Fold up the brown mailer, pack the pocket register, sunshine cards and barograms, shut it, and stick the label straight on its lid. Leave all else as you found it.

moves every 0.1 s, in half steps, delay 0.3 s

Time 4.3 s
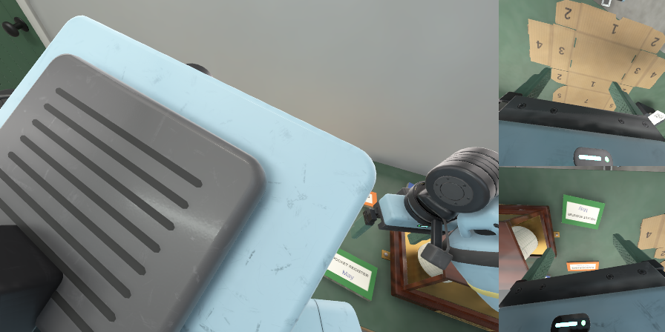C554 R578617291500600499400500509110e608597229 L482615327500600500400500510110e408580326

hold
R500494500 L500494500
R500482500e499480496 L500482500e500488497
R500466500502500499500e498464494 L500464497502500499500e503474493
R500452500e500450493 L500450497e502456489
R499444498503500500500e498444494 L499444498501500502500e504450488
R499442498e500438493 L500440500503500500500e502446486
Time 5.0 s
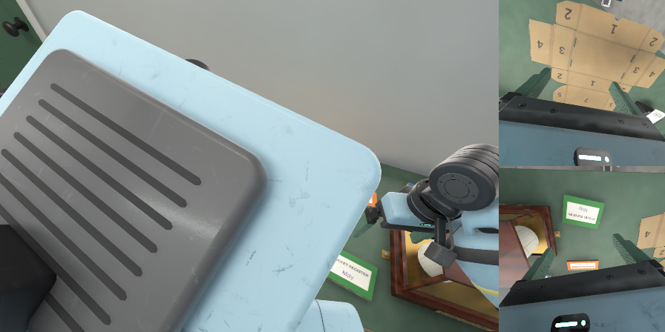C554 R578614291500600499400500509110e608595229 L482612327500600501400500510110e408579326

R502450499e499440491 L500450500e500450486
R500458500e499442491 L500458500e499454484
R500460500e499442488 L500460500e500456483
R500460500e497436485 L500460500e501454480
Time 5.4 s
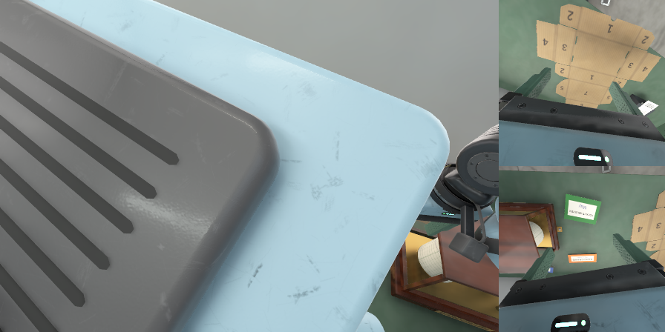C554 R578603291500600501400500509110e607583228 L482600327500600503400500510110e409568323

R500460500e496426481 L500458500e498452477
R500458500e494410477 L500460500e501450473
R500466500e492398474 L500472500e502458472
R501484502497500500500e488398476 L500488503497500500500e502470472
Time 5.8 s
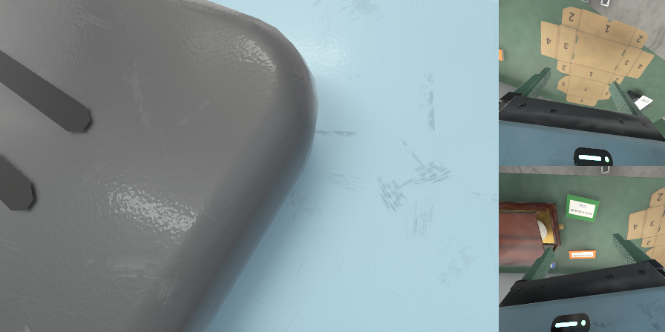C554 R577594291500600501400500509110e607570226 L482591327500600503400500510110e408558319

R502500503e489432488 L501504504496500501500e501492484
R500506503497500500500 L501510504
hold
hold
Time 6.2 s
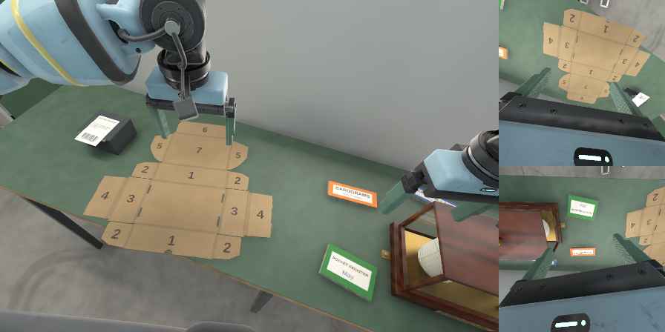C554 R578588291501600500400501509110e605549221 L482585327500600502400500510110e409549313

hold
E502499
R500500500 E519492
E547480
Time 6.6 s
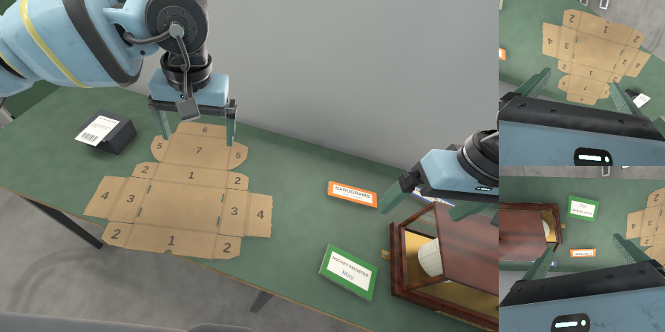C554 R578589291501600499400501509110e604545220 L482587328500600500400500510110e409550313

E575468
E589462
E579466
R500498500 E552478
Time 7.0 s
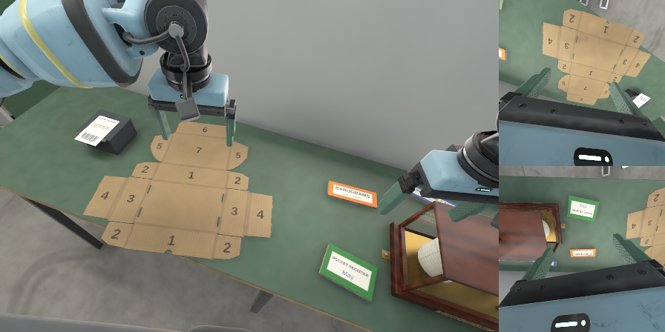C554 R578589291501600499400501509110e604546220 L482587328500600500400500510110e409550313

hold
hold
hold
hold
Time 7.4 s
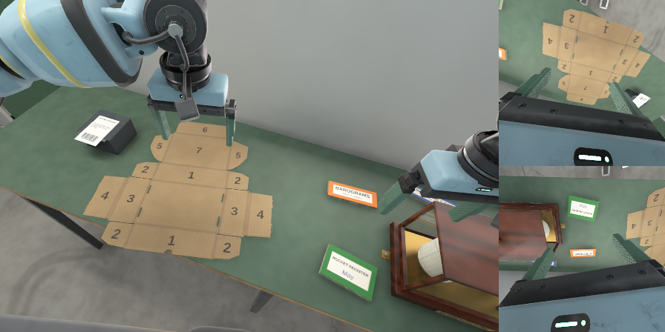C554 R577589291501600499400501509110e604546220 L482587328500600501400500510110e409550313

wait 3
B497506505
B492514512
B487521518
B486523520
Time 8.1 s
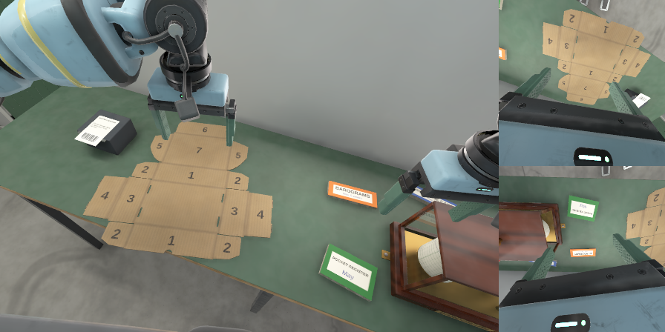C554 R578589291501600499400501509110e604546220 L482586328500600501400500510110e409549313

B488519517
B494511509
hold
hold
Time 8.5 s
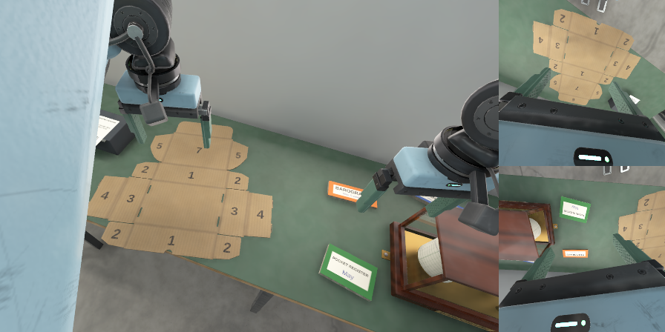C554 R566588292501600499400501505110e596546223 L469586325500600501400500505110e397549307

hold
hold
hold
hold
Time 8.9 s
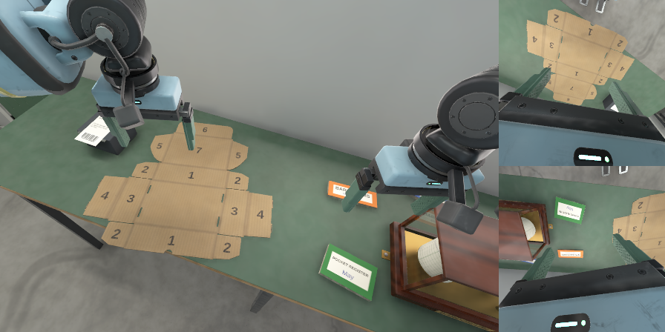C554 R562589293501600499400501503110e593546224 L465587324500600501400500504110e393549304

hold
hold
hold
hold
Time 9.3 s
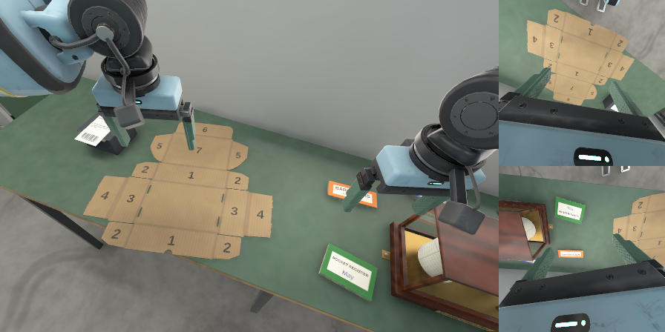C554 R562588293501600499400501503110e594546224 L465586323500600501400500504110e393549304

hold
L504502498498498498500
L509504493495496494500
L515504488493494491500e496502500
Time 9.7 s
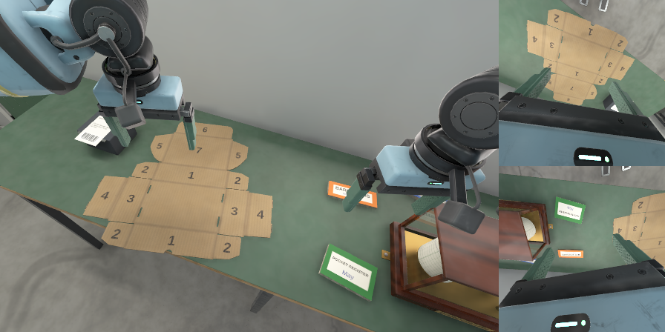C554 R562588293501600499400501503110e593546224 L465586324500600501400500504110e393549304

L520504484490492487500e494500501
L526504477488488485500e494504501
L531504472484484482500e492508503
L537502468479482478500e492508501
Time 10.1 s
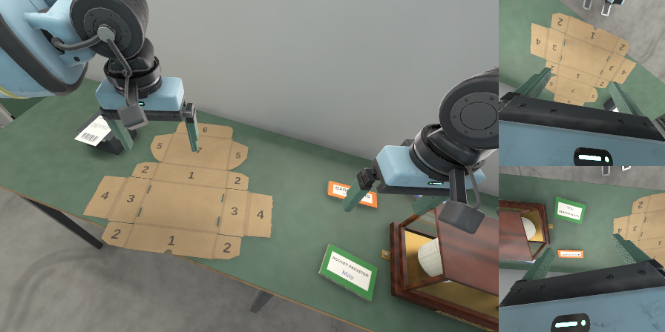C554 R562588293501600499400501503110e593546224 L467587322503600497400503501110e392550305

L540500463475478477500e490512501
L546494459471474475500e490510501
L547492454465472474500e488514503
L549482454461468474500e486514504
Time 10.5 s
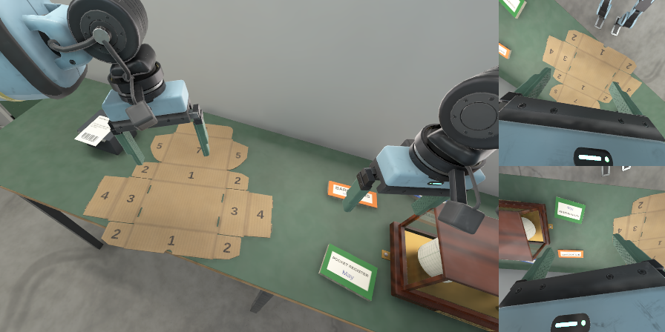C554 R562589293501600499400501503110e594546224 L472588317515598489401514491110e391551305

L551472454455464475500e486516502
L551464454447462474500e486518502
L552452458441460475500e484518502
L550448464433456477500e484520502
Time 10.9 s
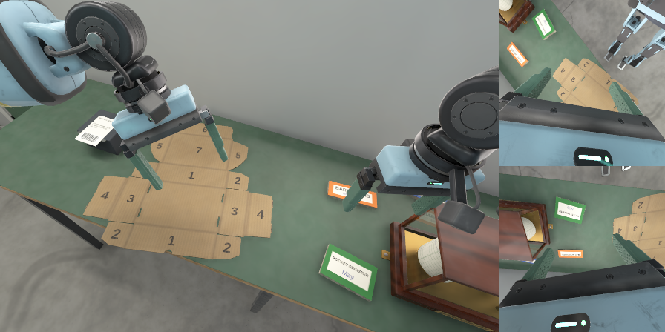C554 R562588293501600499400501503110e593546224 L483586307539587470411527463110e389554305

L547440472427456482500e482522502
L542430483422456483500e482520502
L536430500416454485500e480524500
L530430515410454490500e480524500
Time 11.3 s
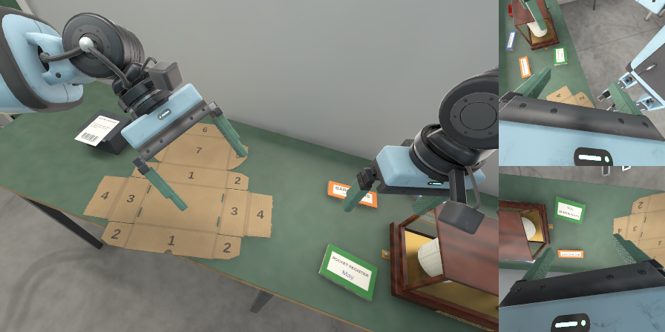C554 R562589293501600499400501503110e593546224 L494577298564561453432517429110e386558306

L526430529402456491500e480522498
L519442546397456494500
L511450561395458496500
L504468572393460496500
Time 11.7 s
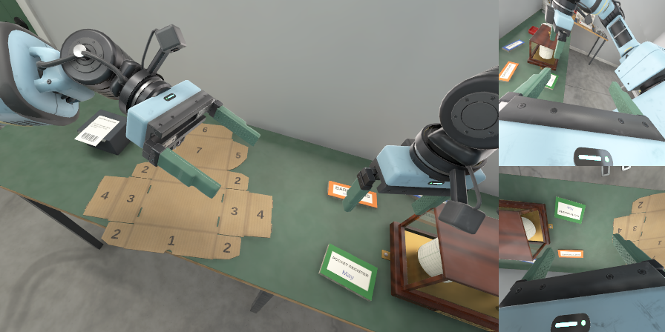C554 R562588293501600499400501503110e594546224 L502561297585524453460471413110e382561306

L498484585389460497500
L490504590387462499500
L482526593385462499500
L476548587387462499500
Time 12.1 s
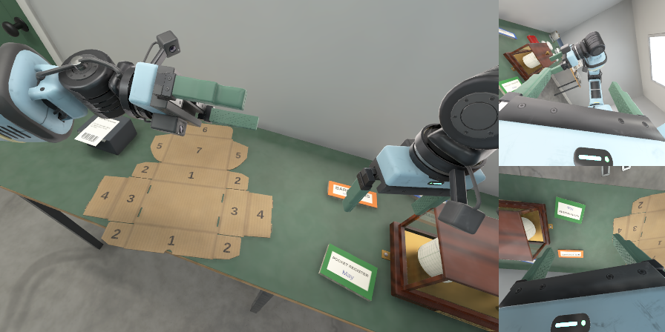C554 R562588293501600499400501503110e593546224 L505551309597492477481415451110e378567305

L469568580387462501500
L464584573392460502500
L458600557394460502500
L452614542396460504500
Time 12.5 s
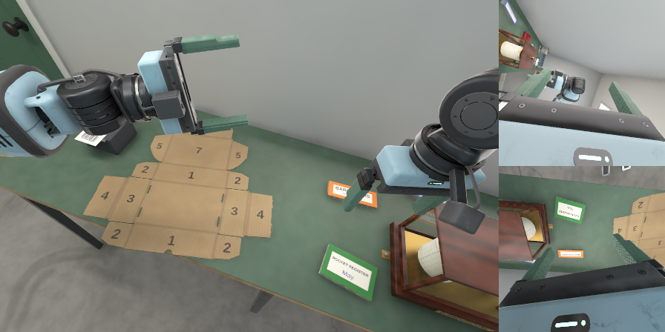C554 R562588293501600499400501503110e593546224 L502555328598488515484405527110e373571305

L446618524400458505500e483520494
L444620506406458509500e483516494
L441620491413458510500e483516494
L439614475417458514500e485514494
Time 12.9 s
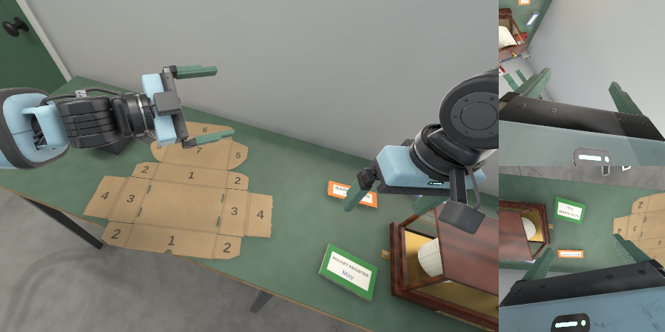C554 R562588293501600499400501503110e593546224 L495573340591510541472444578110e369576303

L435608463423460517500e485512494
L434600453430462518500e485512494
L434590447434462520500e487512493
L437576441440466521500e489510493
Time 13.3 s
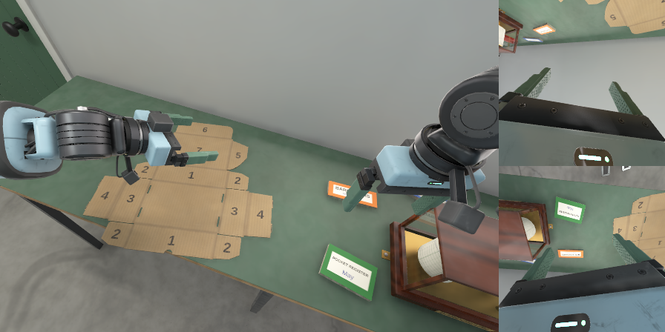C554 R562588293501600499400501503110e594546224 L481602339572552546443506582110e365580302

L439564439448468522500
L441556440454472523500
L445546444460476523500
L452536447464478520500
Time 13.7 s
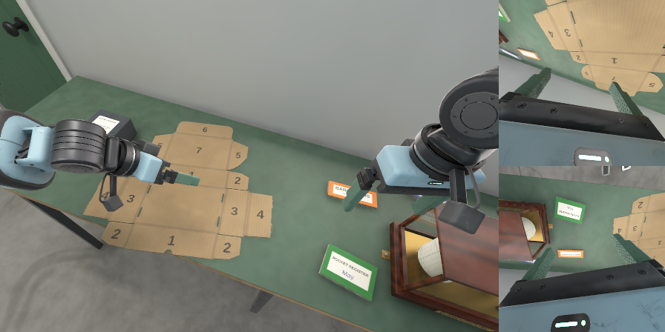C554 R562588293501600499400501503110e593546224 L468619330554577533424529557110e362583300

L456528453470480518500
L463520458476484517500
L470514465480488514500
L475510473485492512500
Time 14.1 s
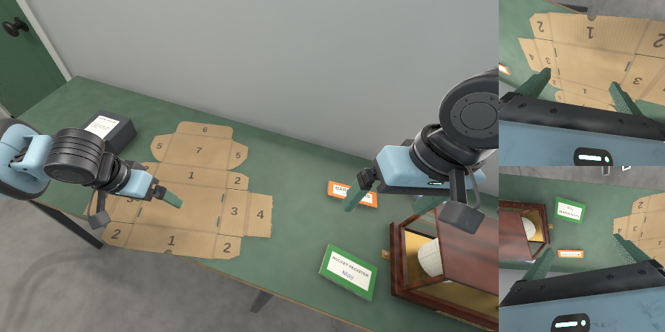C554 R562588293501600499400501503110e593546224 L455631316534593512409530527110e360585299

L482506482489494509500
L491504489
L496502496498498502500
hold
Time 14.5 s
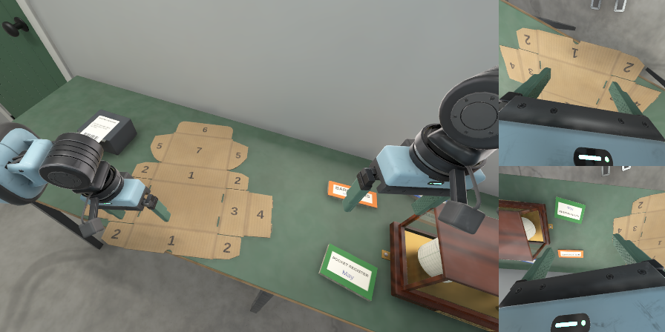C554 R562588293501600499400501503110e593546224 L448635308523597500404523514110e359585298

L500500500
hold
L500500500500500500460
R488502497501494510500 L500518500500500500460
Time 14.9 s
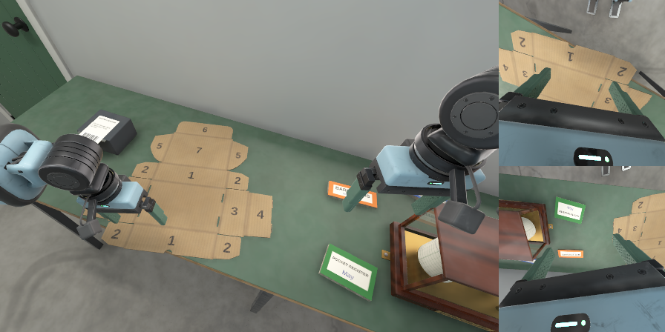C554 R562588293501600499400501503110e593546224 L446635307521598498403521511110e359586298

R473504495503488524500 L500542500500500500460
R453506493505478542500 L502560500500500500460
R437506491509468557500 L502564500500500500460
R430514490512458567500 L500558500500500500460
R429522492516450573460 L500546500500500500460
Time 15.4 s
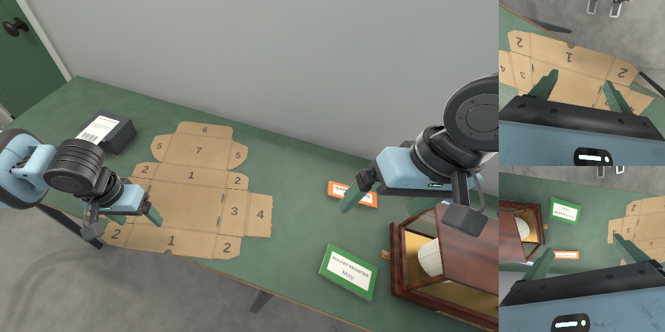C554 R560589292493600500400493499110e594550223 L446640307521598498403521511078e359588297

R432536500518444568460 L500524500500500500466
R435552510519444558460 L500510500
R435562515517446544460
R432566518518448530460
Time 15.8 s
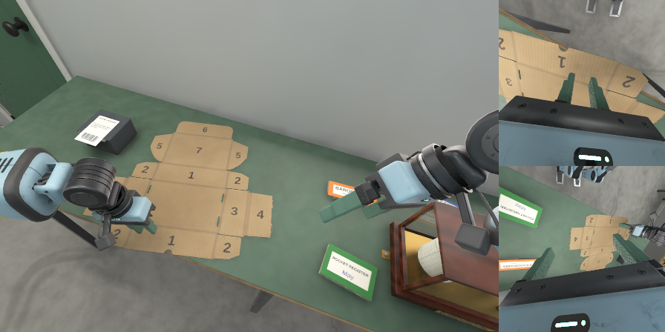C554 R545592291448585499419450468105e595575223 L446652307521598498403521511020e359594295

R428566518516448520460
R414570522519442512460
R402570525525434503467
R396566526531426492500
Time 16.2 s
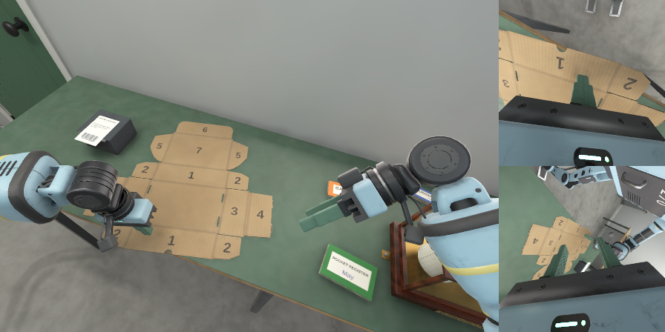C554 R531604293425563482460434436047e590590231 L446653307520598497403521511000e360595295

R400556526538422484500
R418544525544422477500e431490602
R438534525547424474500e464446591
R463528524552426476500e488418574
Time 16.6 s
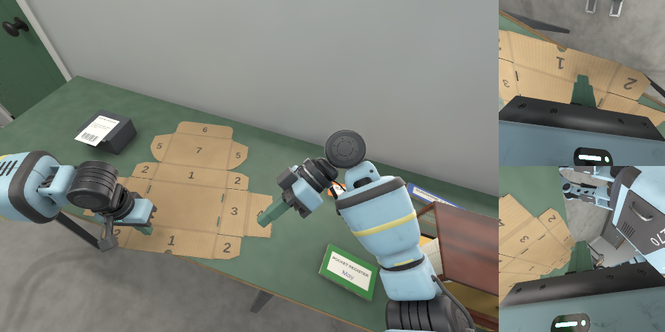C554 R512619299438566458500447415000e574608254 L446653307520598497403521511000e360595295

R483526526552424478500e499408559
R505528524550422480500e508412537
R524534515547418485500e515444510
R538544500541416491500e532482478
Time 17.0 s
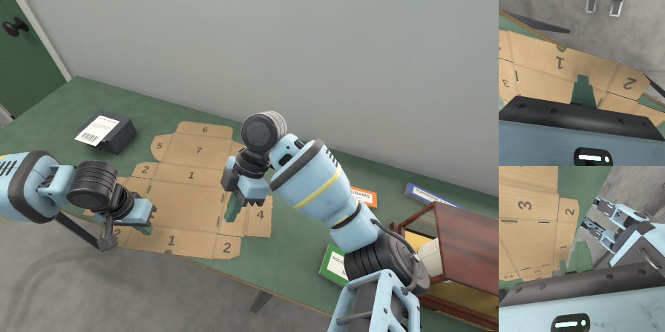C554 R497627304476588460544473414000e563599274 L446653307521598497403521511000e359595295

R548558482534414500500e551504450
R545572467523428505500
R532576460511448509500
R517566470505470507500e527526451
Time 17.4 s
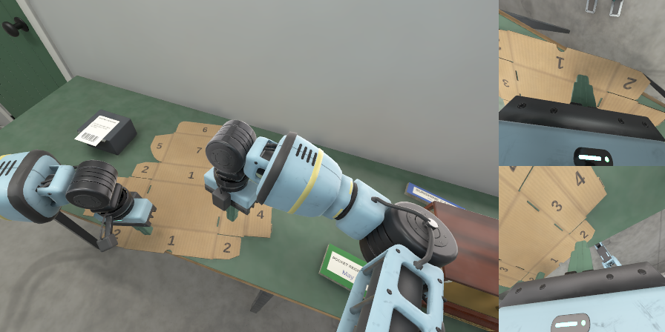C554 R501634307503599488585491448000e567587277 L446653307521598497403521511000e360595295

R506548483502486504500
R501528492500496502500
R502514496
hold
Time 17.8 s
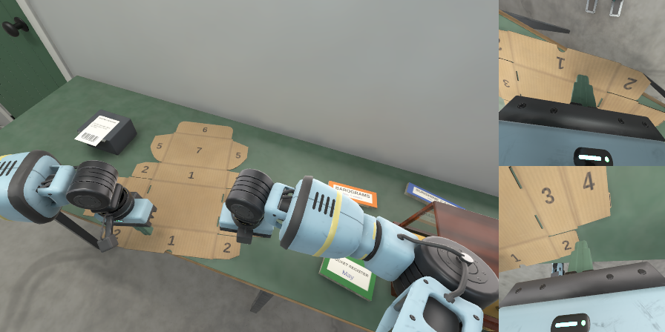C554 R508649300501600500599499486000e576591265 L446653307521598497403521511000e359595295

R500502500500500500500
hold
hold
R502518498 L500518500
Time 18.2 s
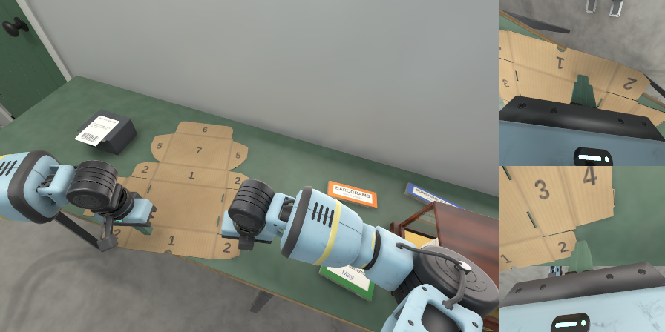C554 R509653299500600500599500488000e577593263 L446653307521598497403521511000e359595295

R504538496 L502534502500502500500
R504546496 L502542502
R502538500 L500536502
R502524500 L500524500
hold
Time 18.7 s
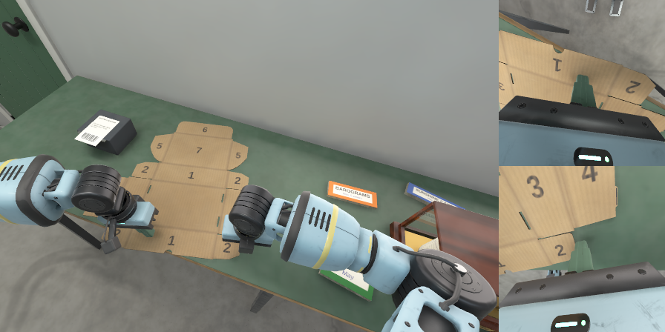C554 R509657299500600500599500488000e576594262 L446656307521598497403521512000e360596295

hold
R490510501
R482506502
R480502502
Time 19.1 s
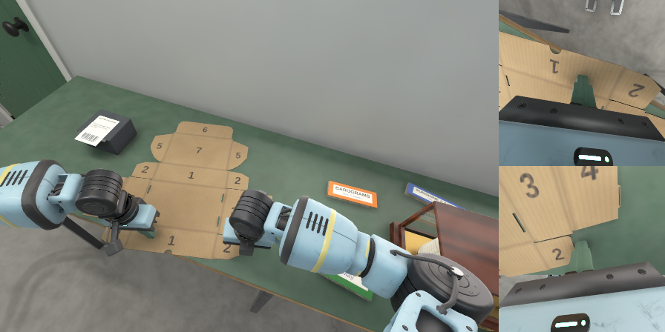C554 R509661299500600500599500488000e576596262 L447660307521598498403521512000e361598294

R482496502
R488490501501500508500
R488482501502500516500
R486478502503500528500
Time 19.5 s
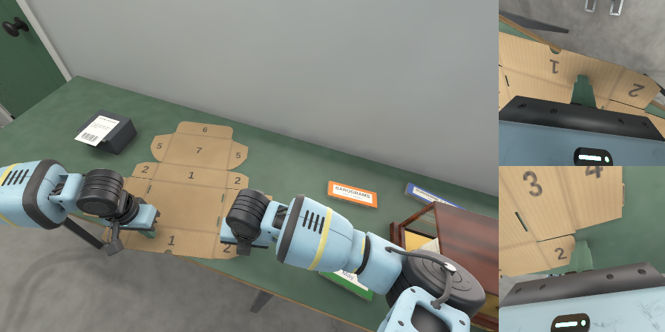C554 R508661299501600500599499488000e575596263 L447660307520598497403521512000e360598294

R484478502504500536500
R482476502505498540500
R478474504507498540500
R472474505506500532500
